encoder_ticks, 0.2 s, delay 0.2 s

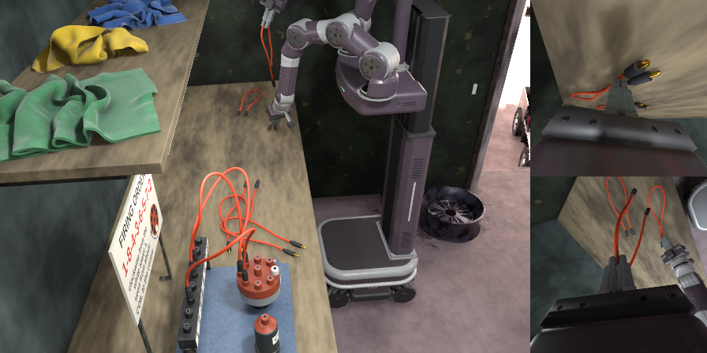R joints 27 -16 34 102 10 38 -96, 405 -339 1220, 39 -7 -92, -81 45 -38, 6. L joints -39 60 30 79 -42 -28 11, 396 -177 844, 19 -56 -81, 95 32 1, 1. Torso joints 815. Base. Camera 462 1599 1831, 0 -81 -58, -100 5 -6
2357,1869,2430,3211,2166,2479,954,6,1599,2725,2395,2952,1576,1731,2174,1,815,0,0,2048

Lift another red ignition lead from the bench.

2282,1856,2400,3189,2106,2514,884,0,1600,2707,2397,2969,1572,1733,2178,6,815,0,0,2048
